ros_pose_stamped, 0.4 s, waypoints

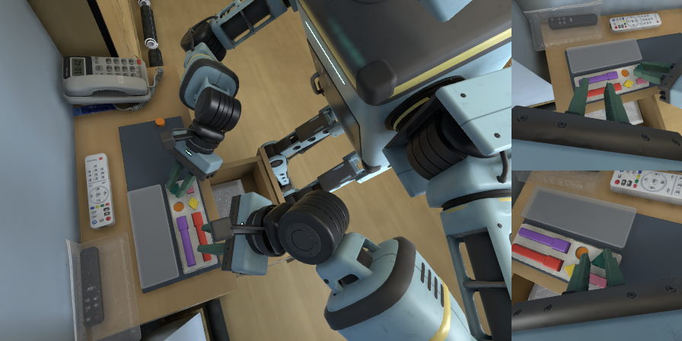R 504 92 166, 55 33 -77, 52 -86 0, 22. L 467 245 267, 59 -27 -76, -42 -91 0, 25. Base. Camera 478 340 721, -26 -39 -88, -94 32 14
right_pose: {position: {x: 0.5041, y: 0.0923, z: 0.1662}, orientation: {x: -0.906, y: -0.251, z: -0.330, w: 0.092}}
right_gripper: {position: 0.0217}
left_pose: {position: {x: 0.4669, y: 0.2448, z: 0.2671}, orientation: {x: 0.917, y: -0.201, z: 0.337, w: 0.073}}
left_gripper: {position: 0.0248}
base: {forward: 0.0000, left: 0.0000, turn_left: 0.000}

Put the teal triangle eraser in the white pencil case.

right_pose: {position: {x: 0.5041, y: 0.0915, z: 0.1589}, orientation: {x: -0.905, y: -0.251, z: -0.329, w: 0.093}}
right_gripper: {position: 0.0183}
left_pose: {position: {x: 0.4669, y: 0.2447, z: 0.2670}, orientation: {x: 0.917, y: -0.201, z: 0.337, w: 0.073}}
base: {forward: -0.0005, left: 0.0000, turn_left: 0.000}
